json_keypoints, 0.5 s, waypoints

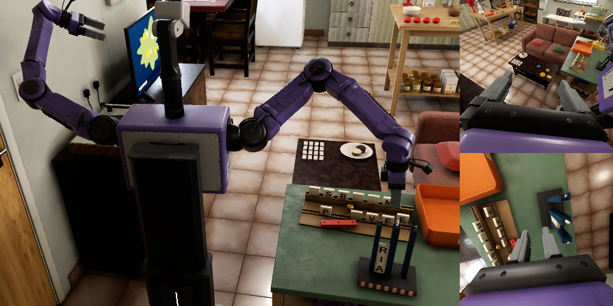R -25 -700 270, -2 -12 -99, -98 18 0, 27. L 480 378 652, 37 -82 -43, -93 -35 -13, 94. Base. Camera -1214 -348 1148, 85 12 -52, 12 -99 -3
{"right": {"points": [-22.8, -685.8, 389.0, -1.9, -704.1, 269.9, -48.4, -695.6, 269.8]}, "left": {"points": [436.3, 477.2, 703.6, 427.2, 358.7, 644.3, 533.2, 398.0, 658.9]}, "base": [0.0, 0.0, 0.000]}

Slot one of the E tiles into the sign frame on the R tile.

{"right": {"points": [133.3, -720.4, 264.7, 147.3, -773.0, 155.1, 100.8, -764.2, 155.2]}, "left": {"points": [435.8, 476.6, 704.0, 426.6, 358.2, 644.6, 532.6, 397.4, 659.4]}}
